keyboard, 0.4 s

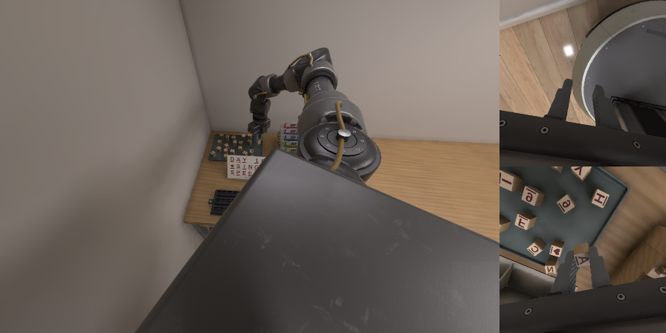R 47 634 669, 0 100 1, 79 0 61, 19. L -154 1092 -278, 0 100 -1, 53 0 85, 30. Base. Head -58 53. Camera 1572, 0 80 61, 100 0 0

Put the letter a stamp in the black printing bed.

R> a5 r69 s50 q13 x10
